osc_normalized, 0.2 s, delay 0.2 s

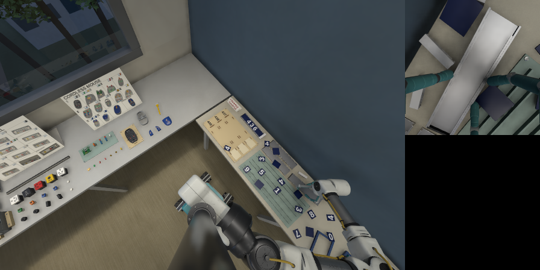R 517 -416 9, 1 0 -100, -100 7 -1, 60, tips 0 -43 199, 26 19 191, -28 21 199. Base. Camera 20 28 1144, 26 26 -93, 69 -72 -1

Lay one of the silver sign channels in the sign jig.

[-0.001, 0.001, 0.008, 0.000, 0.000, 0.000, 0.49, 0.000, 0.000, 0.000, 0.010, 0.001, 0.005, -0.006, -0.003, -0.003, 0.000, 0.000, 0.000]
